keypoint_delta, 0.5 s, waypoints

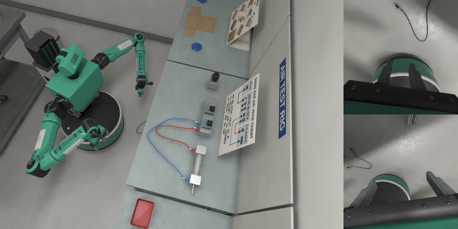R -347 1372 502, 12 99 -6, -46 1 -89, 110. L -162 1707 1093, -12 99 0, 6 1 -100, 35. Base. Camera 2177, 7 89 46, 100 -7 0

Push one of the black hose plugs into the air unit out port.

R500500500 L541676525559502511511503497 B500500500
